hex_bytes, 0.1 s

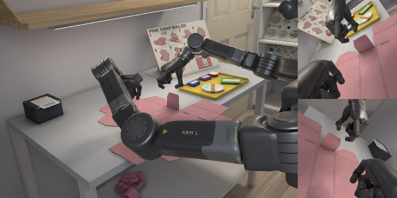R 64 454 1155, -16 98 -7, -89 -17 -41, 32, tips 15 14 108, 16 79 109, 6 44 74, -10 40 66, -21 39 60. L -78 454 1014, 8 98 16, -42 17 -89, 32, tips 16 -14 108, 15 -80 109, 6 -43 74, -10 -40 66, -21 -39 59. Base. Camera 549, -2 39 92, 100 5 0

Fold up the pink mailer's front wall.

8C58227C98008008009ED7FD7C48637F883B85E8008008008008008008008008008B27FC7F58317D275BAA0800800800800800800800800800800800800800800800800800800
